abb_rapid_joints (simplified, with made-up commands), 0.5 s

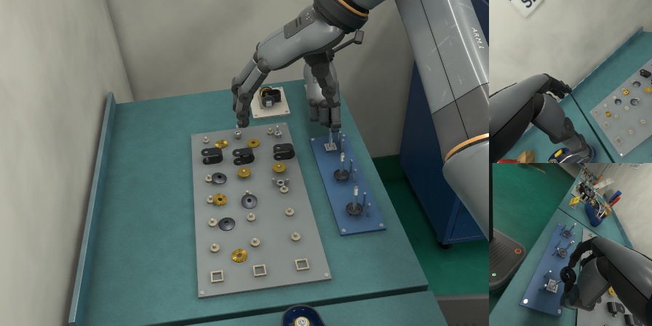R joints 15 79 -42 120 103 -50 -62, 399 -234 74, -3 3 -100, 5 100 2, 15, tips 17 24 107, 26 67 109, 6 45 65, -13 42 58. L joints 53 54 -40 137 49 -104 75, 497 91 368, 0 0 -100, -100 0 0, 96, tips 17 13 122, 29 -106 123, 6 -107 125, -18 -107 121. Torso joints 744. Camera 516 642 753, 7 -75 -66, -100 -1 -8
T_ROB_R: MoveAbsJ [14.8,78.8,-41.6,119.6,102.8,-49.8,-61.6], v10, fine, tool0;
T_ROB_R: g_MoveTo 15.1;
T_ROB_R: Set_thumb [17.0,24.3,107.5];
T_ROB_R: Set_index [25.8,67.1,108.9];
T_ROB_R: Set_middle [5.6,44.6,65.0];
T_ROB_R: Set_ring [-13.4,41.9,58.3];
T_ROB_L: MoveAbsJ [52.8,54.0,-40.4,136.7,48.9,-103.8,74.6], v10, fine, tool0;
T_ROB_L: g_MoveTo 96.0;
T_ROB_L: Set_thumb [16.9,12.7,122.0];
T_ROB_L: Set_index [29.1,-106.0,123.5];
T_ROB_L: Set_middle [5.6,-106.9,124.6];
T_ROB_L: Set_ring [-18.0,-107.0,121.0];
Set_torso [743.8];

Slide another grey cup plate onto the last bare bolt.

T_ROB_R: MoveAbsJ [14.9,77.9,-42.1,118.9,102.1,-49.9,-61.7], v20, fine, tool0;
T_ROB_R: g_MoveTo 11.4;
T_ROB_R: Set_thumb [17.4,25.8,106.4];
T_ROB_R: Set_index [25.8,62.8,107.3];
T_ROB_R: Set_middle [5.6,44.7,65.0];
T_ROB_R: Set_ring [-13.2,41.1,58.9];
